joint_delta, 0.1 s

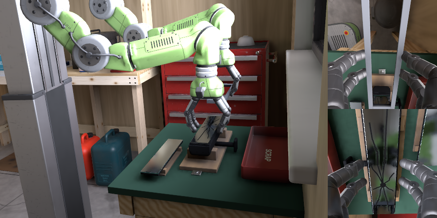R joints -9 -6 33 73 43 -124 -118, 476 -133 75, 0 0 -100, -99 16 0, 58, tips 18 -37 147, 18 37 147, -18 38 147, -18 -37 147. L joints -11 4 29 73 131 134 -47, 514 113 119, 0 0 -100, 99 -15 0, 53, tips 18 36 146, 18 -33 146, -18 -33 146, -18 36 146. Torso joints 845. Base. Camera 531 -1037 405, -19 94 -29, 98 18 -7

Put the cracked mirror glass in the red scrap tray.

R501499496502497509494491t500504500i500496500m500496500r500504500 L500500500500500500500485t500459483i500554469m500554469r500443470 B500500500
